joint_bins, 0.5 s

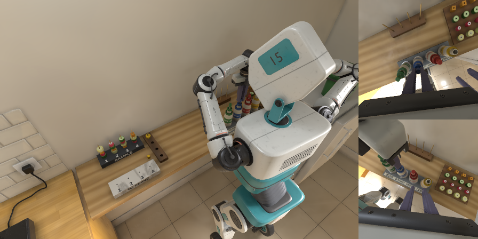R joints 137 72 -99 134 -68 89 -140, 348 -236 188, 34 15 -93, 41 -91 0, 27. L joints 119 -7 -94 73 -61 92 -109, 392 -107 160, 0 0 -100, -14 -99 0, 14. Torso joints 360. Base. Camera -282 566 921, 65 -28 -71, -43 -90 -4

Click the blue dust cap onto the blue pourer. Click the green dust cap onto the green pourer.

127 128 128 127 128 128 127 53 122 127 124 129 125 125 128 0 127 128 128 128
